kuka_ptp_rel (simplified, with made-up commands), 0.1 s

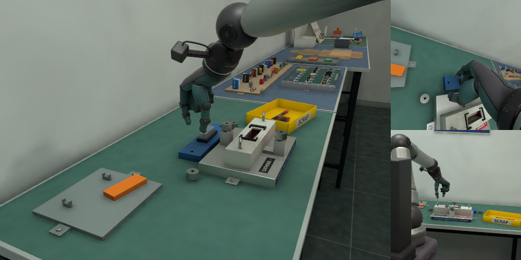R joints -38 37 -39 81 7 36 27, 667 82 103, -1 0 -100, 94 -34 0, 26, tips 14 18 124, 15 75 125, 6 43 74, -10 40 66, -22 39 59. Torso joints 556. Camera 269 613 346, 56 -75 -36, -80 -60 0

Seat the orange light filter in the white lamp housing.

PTP_REL {A1 -0.05, A2 1.05, A3 1.65, A4 -1.39, A5 0.39, A6 -0.54, A7 -0.70}
GRIP(25.8)
